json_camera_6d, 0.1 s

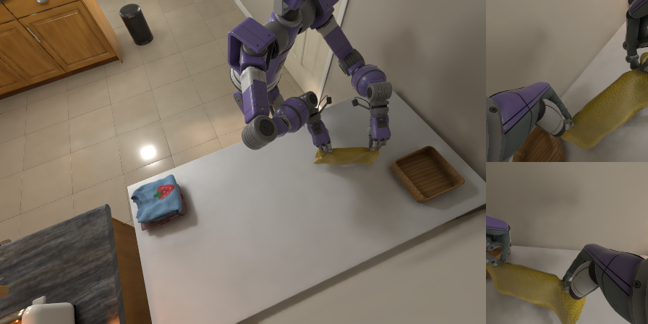R 363 -54 998, 52 56 64, -2 76 -64, 0, tips 14 40 123, 16 56 125, 6 45 63, -10 43 56. L 532 -61 984, 18 64 75, 3 -77 64, 0, tips 16 -40 123, 16 -56 124, 7 -45 62, -10 -43 56. Base. Camera 1833, -9 -47 -88
{"right": {"position": [0.363, -0.054, 0.998], "rotation": [0.851, -0.323, -0.413, -0.022, 0.765, -0.644], "gripper": 0.000, "thumb": [0.014, 0.040, 0.123], "index": [0.016, 0.056, 0.125], "middle": [0.006, 0.045, 0.063], "ring": [-0.010, 0.043, 0.056]}, "left": {"position": [0.532, -0.061, 0.984], "rotation": [-0.983, 0.094, 0.156, 0.029, -0.766, 0.642], "gripper": 0.000, "thumb": [0.016, -0.040, 0.123], "index": [0.016, -0.056, 0.124], "middle": [0.007, -0.045, 0.062], "ring": [-0.010, -0.043, 0.056]}, "base": [0.000, 0.000, 0.000]}

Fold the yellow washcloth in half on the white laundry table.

{"right": {"position": [0.364, -0.058, 1.009], "rotation": [0.848, -0.328, -0.417, -0.024, 0.761, -0.648], "gripper": 0.000, "thumb": [0.020, 0.072, 0.106], "index": [0.023, 0.023, 0.105], "middle": [0.006, 0.045, 0.063], "ring": [-0.010, 0.043, 0.056]}, "left": {"position": [0.534, -0.065, 0.995], "rotation": [-0.982, 0.099, 0.160, 0.028, -0.762, 0.647], "gripper": 0.000, "thumb": [0.020, -0.072, 0.106], "index": [0.024, -0.024, 0.105], "middle": [0.007, -0.045, 0.063], "ring": [-0.010, -0.042, 0.057]}, "base": [0.000, 0.000, 0.000]}
